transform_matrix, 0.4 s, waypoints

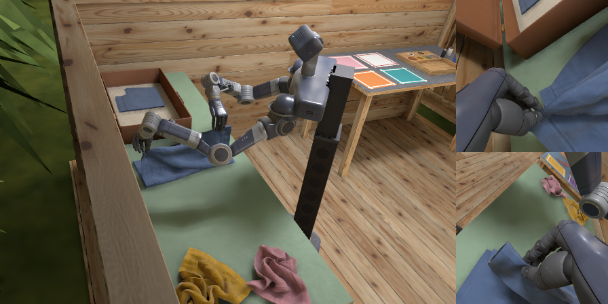R 375 102 167, -8 9 -99, -68 73 12, 0, tips 15 36 125, 21 50 126, 5 51 126, -13 47 122, -27 49 110. L 631 382 143, 0 0 -100, -75 67 0, 0, tips 16 -40 124, 22 -52 126, 4 -47 125, -13 -47 121, -28 -49 110. Base. Camera -79 1647 1165, 21 -79 -58, -95 -31 9
right matrix: -0.732 -0.677 -0.084 0.375 -0.682 0.726 0.091 0.102 -0.001 0.124 -0.992 0.167; gripper: 0.000; thumb: 0.015 0.036 0.125; index: 0.021 0.050 0.126; middle: 0.005 0.051 0.126; ring: -0.013 0.047 0.122; little: -0.027 0.049 0.110
left matrix: -0.666 -0.746 0.001 0.631 -0.746 0.666 0.003 0.382 -0.002 0.001 -1.000 0.143; gripper: 0.000; thumb: 0.016 -0.040 0.124; index: 0.022 -0.052 0.126; middle: 0.004 -0.047 0.125; ring: -0.013 -0.047 0.121; little: -0.028 -0.049 0.110
base: 0.000 0.000 0.000

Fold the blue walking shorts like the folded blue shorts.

right matrix: -0.756 -0.648 -0.097 0.363 -0.655 0.748 0.106 0.117 0.004 0.144 -0.990 0.178; thumb: 0.022 0.083 0.096; index: 0.018 0.022 0.110; middle: 0.005 0.038 0.118; ring: -0.013 0.048 0.122
left matrix: -0.657 -0.754 -0.001 0.623 -0.754 0.657 0.001 0.392 0.000 0.001 -1.000 0.154; thumb: 0.022 -0.083 0.096; index: 0.018 -0.023 0.110; middle: 0.005 -0.034 0.117
